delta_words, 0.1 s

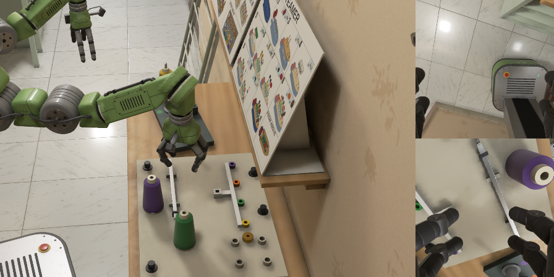R -50 990 1181, 3 99 12, -96 0 28, 54, tips 19 -35 146, 18 35 147, -18 35 147, -18 -35 146. L -423 1017 1822, 0 100 0, 38 0 -92, 126, tips 18 74 147, 18 -74 147, -18 -74 147, -18 74 147. Base. Camera 1144, 1 61 79, 100 -1 0

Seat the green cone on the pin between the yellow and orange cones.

R right 4 down 2 near 57 ccw 1t500499500i500500500m500500500r500499499 B500500500
